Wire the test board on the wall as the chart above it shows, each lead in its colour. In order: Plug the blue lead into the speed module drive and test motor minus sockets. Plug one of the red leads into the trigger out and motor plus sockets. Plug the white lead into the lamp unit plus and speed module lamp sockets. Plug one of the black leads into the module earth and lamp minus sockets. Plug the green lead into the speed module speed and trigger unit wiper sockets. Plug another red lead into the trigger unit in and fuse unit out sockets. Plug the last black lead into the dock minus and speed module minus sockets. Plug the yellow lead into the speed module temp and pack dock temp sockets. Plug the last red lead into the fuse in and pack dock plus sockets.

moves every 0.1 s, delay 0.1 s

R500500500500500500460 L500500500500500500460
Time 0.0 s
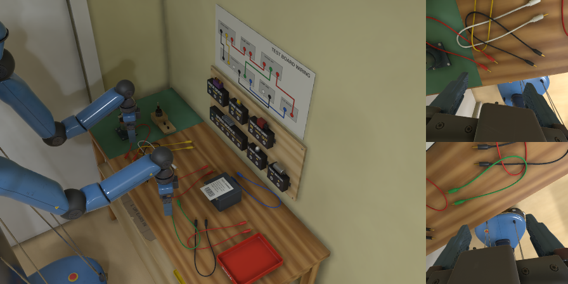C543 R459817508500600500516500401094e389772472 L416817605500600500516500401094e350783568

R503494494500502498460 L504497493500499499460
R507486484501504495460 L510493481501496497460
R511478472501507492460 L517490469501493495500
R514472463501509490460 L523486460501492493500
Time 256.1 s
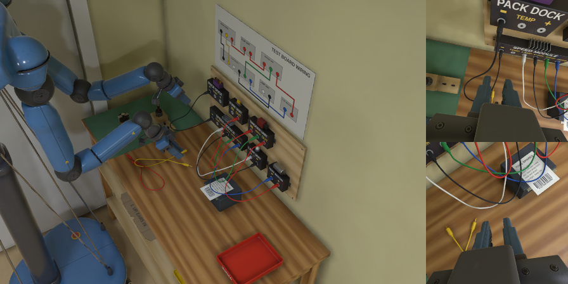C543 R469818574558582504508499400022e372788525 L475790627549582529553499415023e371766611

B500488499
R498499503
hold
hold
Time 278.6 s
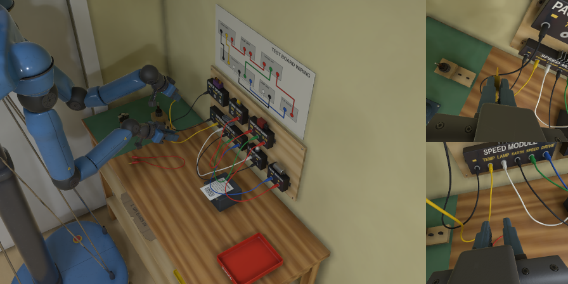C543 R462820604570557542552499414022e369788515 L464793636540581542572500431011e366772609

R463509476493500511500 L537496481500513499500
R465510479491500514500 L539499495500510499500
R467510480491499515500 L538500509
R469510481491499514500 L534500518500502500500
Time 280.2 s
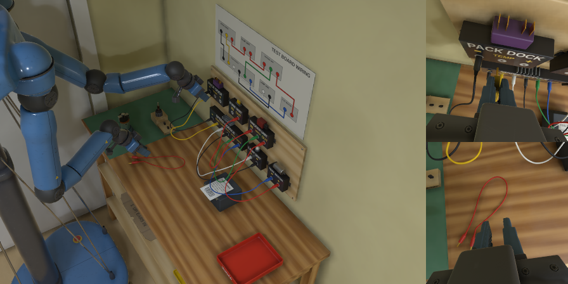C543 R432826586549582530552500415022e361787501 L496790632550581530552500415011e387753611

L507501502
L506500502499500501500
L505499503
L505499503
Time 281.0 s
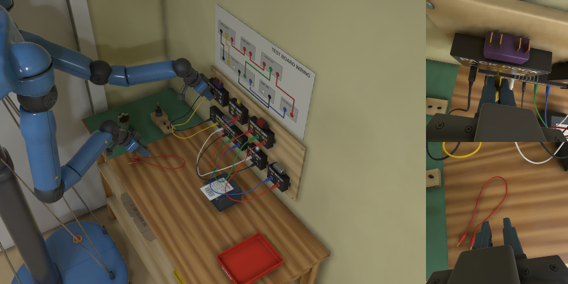C543 R432826586549582530552500415022e361787501 L500791633547583528552499415011e393744613

L504500503
L507500505
L508500506
L509500506
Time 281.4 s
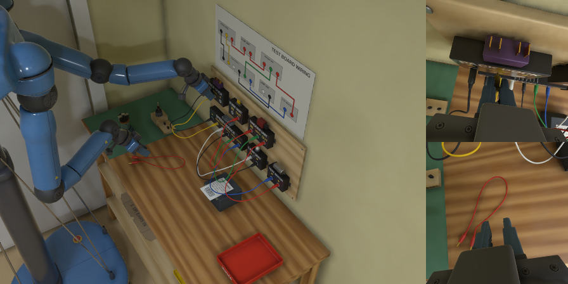C543 R432826586549582530552500415022e361787501 L501791634547583528552499415011e394742613

L511500507
L512500508
L510499506
hold
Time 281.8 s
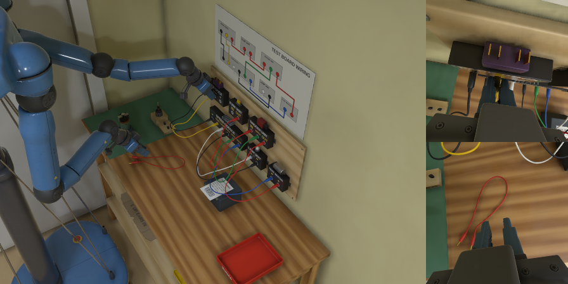C543 R431826586550582530552499415022e361787501 L502791635546584528552500415011e397735614

hold
hold
L507499504
L504499502
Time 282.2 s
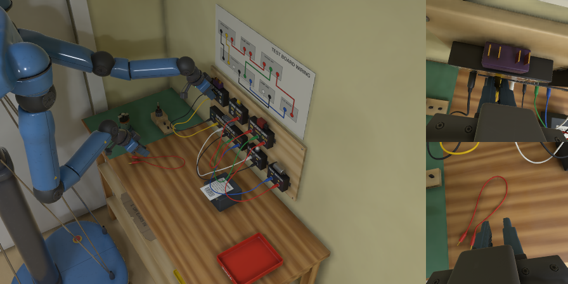C543 R431826586550582530552499415022e361787501 L502791635545585528552500415011e397735614

L501500500
L499500499
L499499499
hold
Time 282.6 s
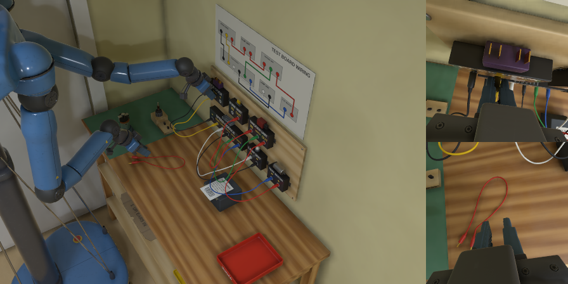C543 R433826586549582530552500415022e361787501 L502791635547583528552499415011e395741613

hold
L499499499500500500512
hold
hold
hold
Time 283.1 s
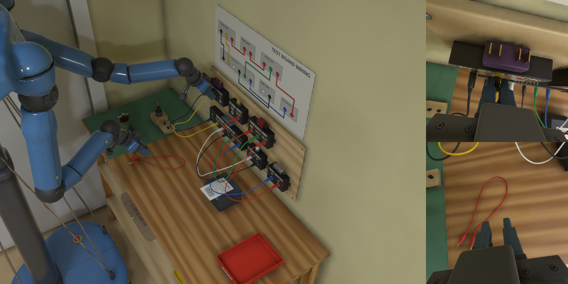C543 R432826586549582530552500415022e361787501 L502791635548583528552499415011e394741613

hold
hold
hold
hold
R499500500500499500500 L499499499
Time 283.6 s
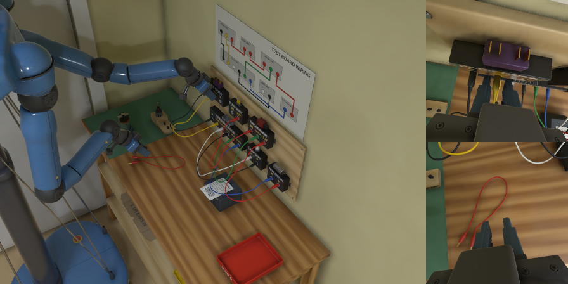C543 R432826586549582530552500415022e361787501 L502791634548583528552499415023e394741613

R498500503500495500500 L495496497
R497500507500491500500 L489492493
R494500511500486500500 L477491485
R492500513500483500500 L465491478
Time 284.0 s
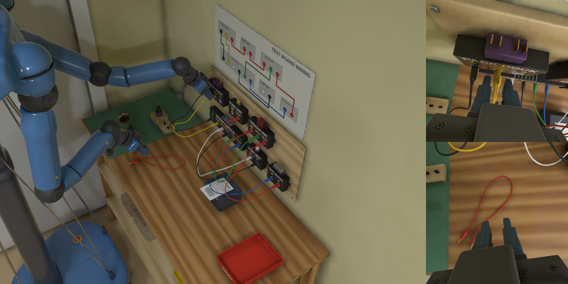C543 R431826588546582534560500420022e361787501 L499788632548583528552499415023e392745612

R491500513500482500500 L460494475
R491500513500481500500 L462496476
R492501513500481500500 L474498484
R492501513500482500500 L488499493
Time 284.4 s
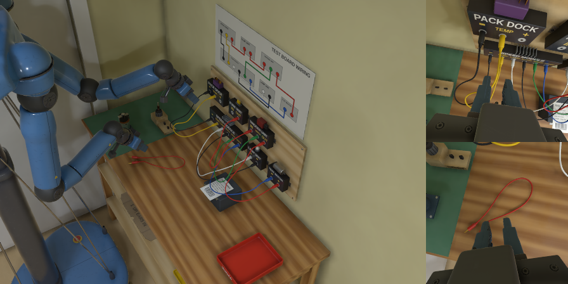C543 R428827594535582546580499440022e361787502 L482786622548583528552499415023e379761608

R492501513500482500500
R492502513500481501500
R492501513500481501500
R492500512500482500500
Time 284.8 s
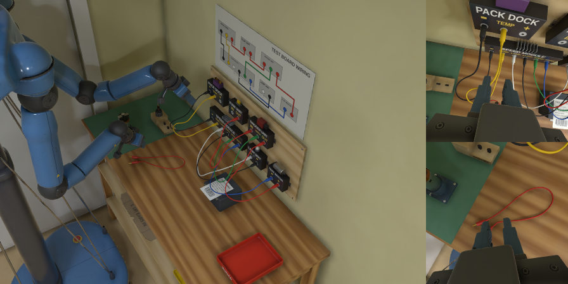C543 R424827600520582554594500465022e362787506 L481786621548583528552499415023e377763607

R492500510499485500500
R493500507500488500500
R497500504
R499500501500498500500
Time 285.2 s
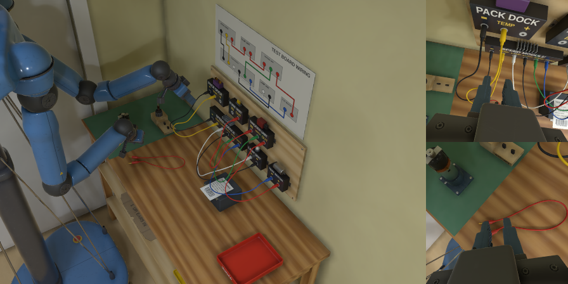C543 R421828604509582556599500485022e365788510 L481786622548583528552499415023e377763607

hold
hold
B500498500
B500491500
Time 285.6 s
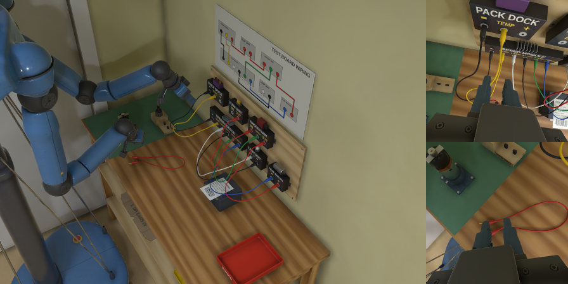C543 R421828604508582556599500486022e365788510 L481786622548583528552499415023e377763607

L500500499 B500479500
B500467500
B501461500
B501462500
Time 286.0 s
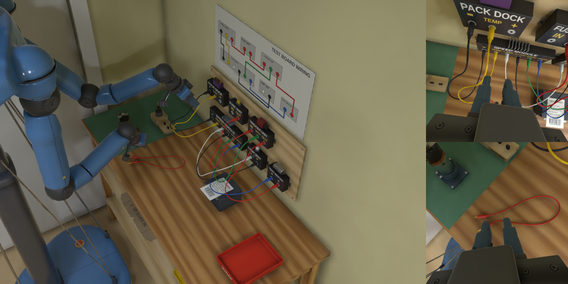C543 R426827596508582556599499486022e370788503 L485786614548583528552499415023e381763600

B500472500
R499500502 B500487500
hold
hold
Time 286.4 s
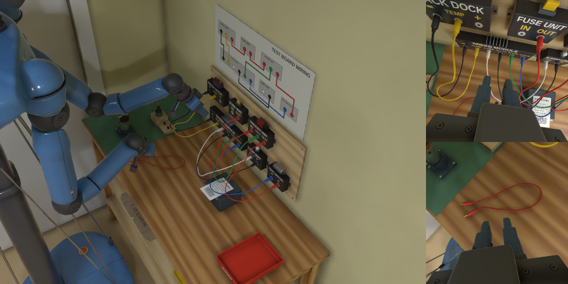C543 R433828584508582557599500486022e376788492 L493786601547583529552500415023e388763589

hold
hold
hold
hold
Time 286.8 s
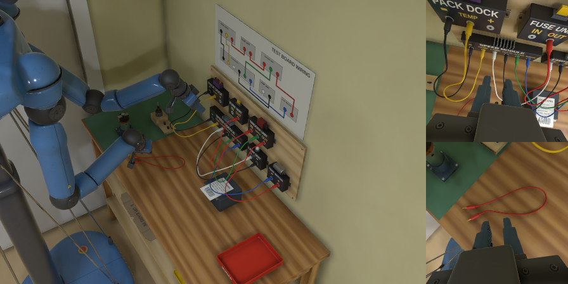C543 R431828588508582556599499486022e376788493 L490786606548583528552499415023e388763590

hold
hold
hold
R497500504500495500500 L488500510500496501500
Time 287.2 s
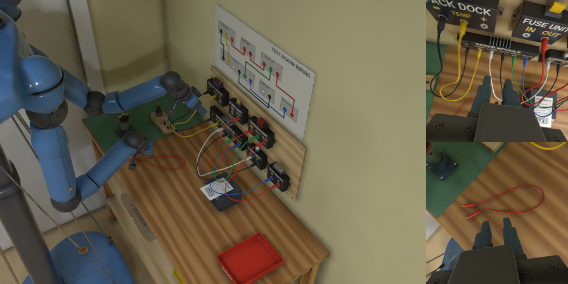C543 R432828587508582556599500486022e376788493 L492786604548583528552499415023e388763589

R496500506500490500500 L477500517500491501500
R494500508500486500500 L467501523499486502500
R492500510500484500500 L460501528498483503500
R491501511500482500500 L456502532497482503500
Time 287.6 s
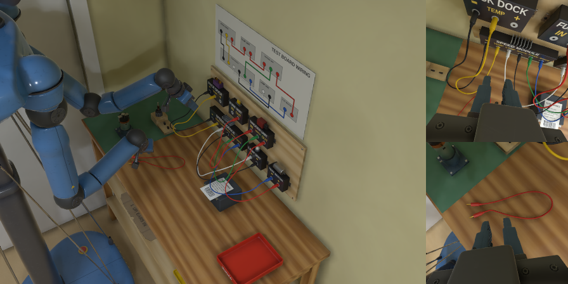C543 R430828590499582557600500503022e378788496 L480786613541585534565500424023e384767591

R490501511500481500500 L455505533497482503500
R490500511500482500500 L455508533497482503500
R491500511500482500500 L456511531496483503500
R492500510500482500500 L457514529495483503500
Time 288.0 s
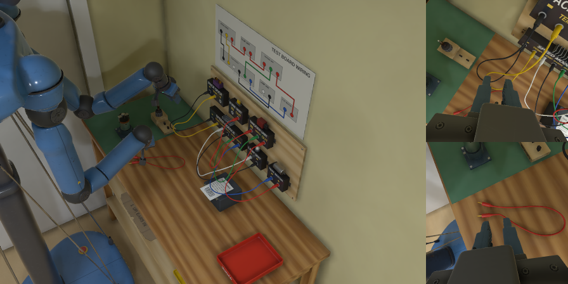C543 R426828595483582554595500530022e383788501 L461789627527588539583499444023e376773596

R492501509499482500500 L458517528494483504500
R492501509499482500500 L459520528493483504500
R492500510500482500500 L459522527492483503500
R491500510500482500500 L460523527492484503500
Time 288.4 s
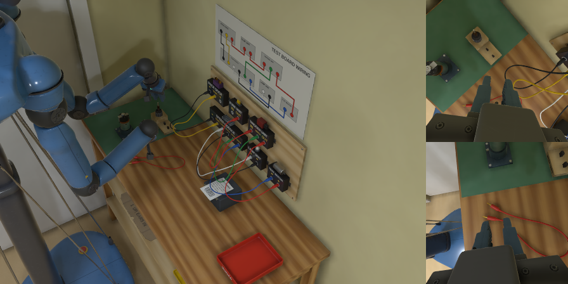C543 R422829599469583547583500555022e389787509 L443797640513593535594499467023e367778601

R491501510500482500500 L460524526492484503500
R492501509500482500500 L461524525492484502500
R493500509500482500500 L461523525491484501500
R493500509500482500500 L461524525491484500500
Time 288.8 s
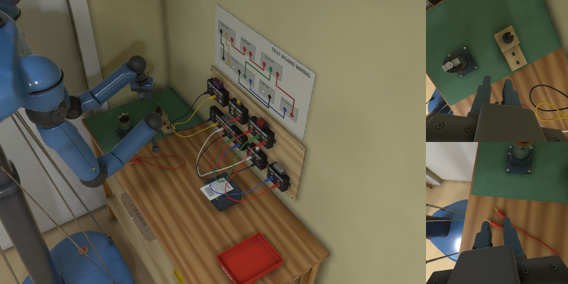C543 R419829603457582537565500576022e395785517 L426807652503597525600500490023e358781606

R492500509500482500500 L462524525492485500500
R492501509500482500500 L463523525492485500500
R493502509499482500500 L462523525492484499500
R493505508499482500500 L462523525492484498500
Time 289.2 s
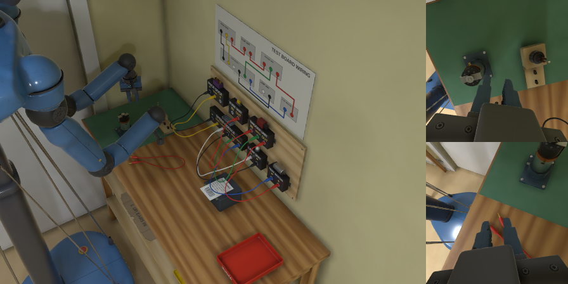C543 R415830608448582524541500591022e400782526 L409818663498599512599500514023e350783609

R494511508500483500500 L463523525492484498500
R495524506500486500500 L464523525492485498500
R497534504500491499500 L466522524493485497500
R498533502500496499500 L474516519495489498500
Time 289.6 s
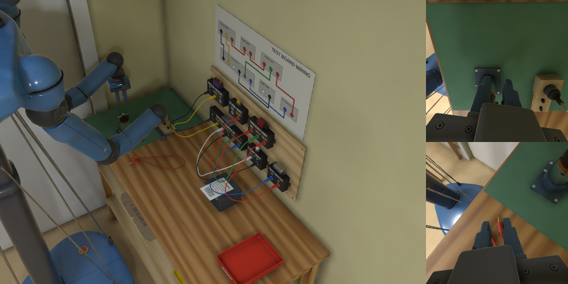C543 R413837611444582510519501598022e404777536 L393828675501600499593500538023e344784613

R500526500 L483509511497493499500
R501514499501500500500 L492504505
L498501501500499500500
hold
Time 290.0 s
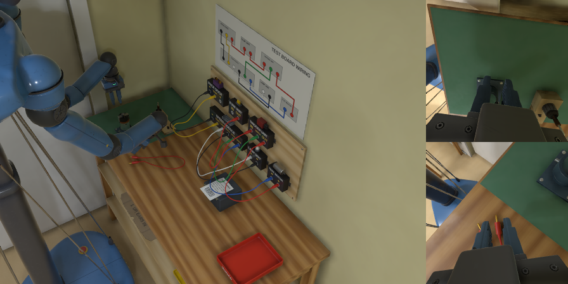C543 R413847611444582510517500599022e406775540 L387832679503600495589500546023e342783616

hold
R500508499
R501516499
R502519499
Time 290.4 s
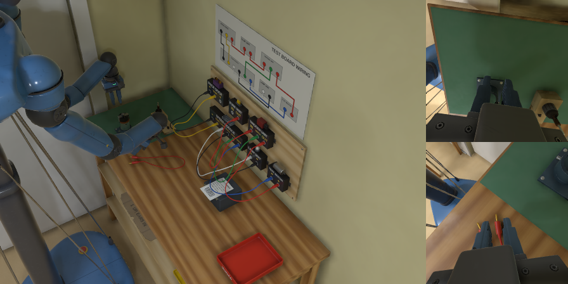C543 R413849611444582510517500599022e406775540 L387832679503600495589500546023e342783616

R502519499500499501500
R500516499
R500510500
R500505500
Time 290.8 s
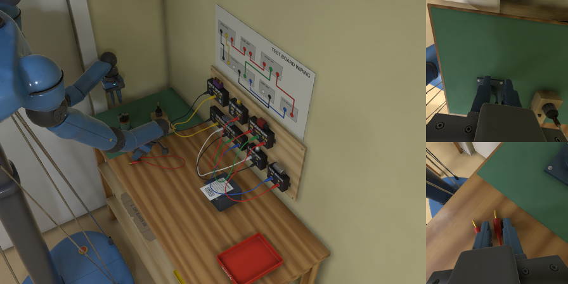C543 R414856610443582509516500599022e410771545 L387832679503600495589500546023e342783616

hold
hold
hold
R500501500500500500478
hold
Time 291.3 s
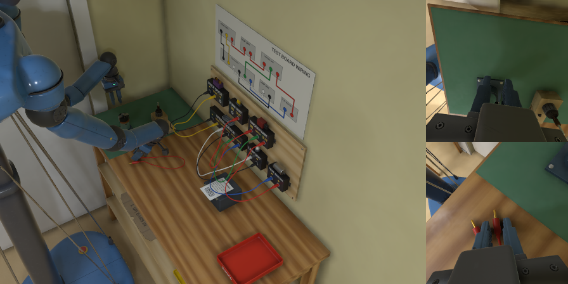C543 R414857610443582509516500599022e410770546 L387832679503600495589500546023e342783616

hold
hold
hold
hold
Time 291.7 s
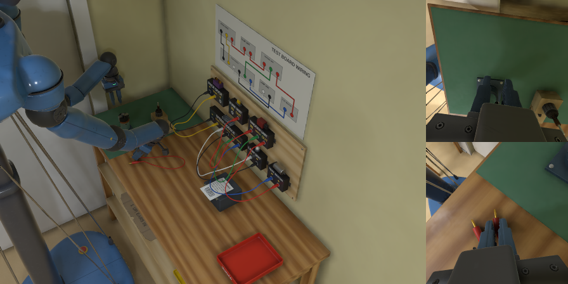C543 R414857610443582509516500599010e410770546 L387832679503600495589500546023e342783616

R499499500
R499489500
R500476500
R500464499500501500500
R500456499
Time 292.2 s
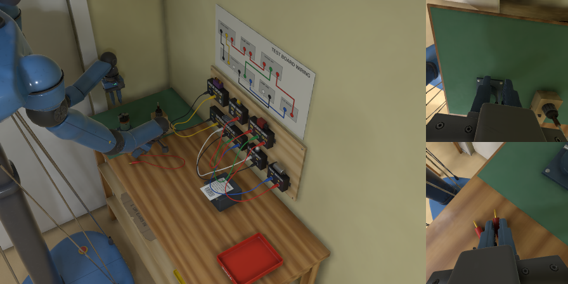C543 R414852611444582509516500599010e408773542 L387832679503600495589500546023e342783616

R501452500500503501500
R503450501500506503500
R505450503500509505500
R508450503501512505500
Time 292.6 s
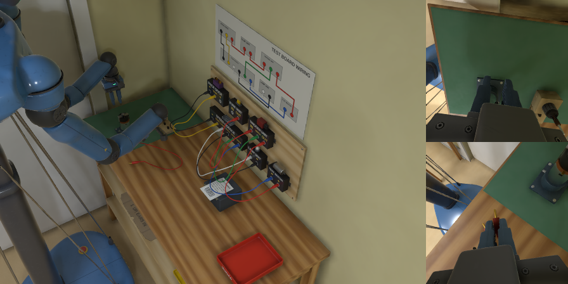C543 R414832611443581513522500598010e405777536 L387832679503600495589500546023e342783616

R510451504502515506500
R511453504502517507500 L499499498
R511454504502517507500 L498500491500499500500
R511454505503517506500 L496501482501498500500
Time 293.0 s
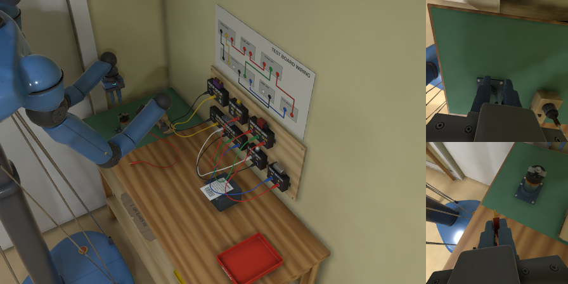C543 R419811612441576527542500591010e406778533 L387832679503600495589500546023e342783616

R512455505504517505500 L493501468501496501500
R513455504504517505500 L490501455501495501500
R512455504504517505500 L489502450502495501500
R512454504505517505500 L489502449502494501500
